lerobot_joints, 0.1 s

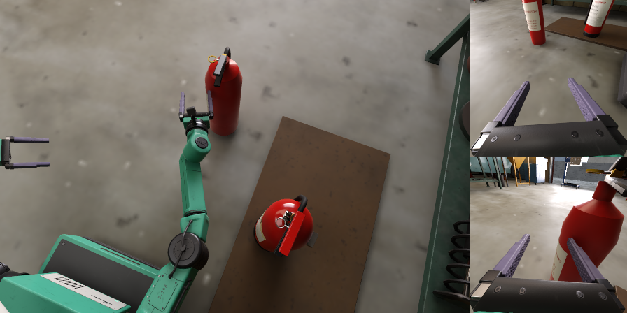R joints 86 13 -104 45 40 -5 -120, 793 -29 329, 86 43 -28, 45 -89 -1, 79. L joints -42 73 50 92 134 -73 111, 432 393 244, 49 -72 -50, -81 -59 5, 80. Torso joints 9. Camera 354 -330 1204, 31 10 -95, 37 -93 2
{"right_j1.pos": 86.1, "right_j2.pos": 13.2, "right_j3.pos": -104.0, "right_j4.pos": 44.8, "right_j5.pos": 40.0, "right_j6.pos": -5.1, "right_j7.pos": -120.1, "right_grip.pos": 99, "left_j1.pos": -42.1, "left_j2.pos": 72.8, "left_j3.pos": 49.7, "left_j4.pos": 92.2, "left_j5.pos": 133.6, "left_j6.pos": -73.5, "left_j7.pos": 111.4, "left_grip.pos": 100, "t1.pos": 9.4}

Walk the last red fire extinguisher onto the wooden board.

{"right_j1.pos": 87.6, "right_j2.pos": 18.0, "right_j3.pos": -106.4, "right_j4.pos": 52.0, "right_j5.pos": 41.2, "right_j6.pos": -3.2, "right_j7.pos": -119.9, "right_grip.pos": 100, "left_j1.pos": -42.1, "left_j2.pos": 72.8, "left_j3.pos": 49.7, "left_j4.pos": 92.2, "left_j5.pos": 133.6, "left_j6.pos": -73.5, "left_j7.pos": 111.4, "left_grip.pos": 100, "t1.pos": 9.3}
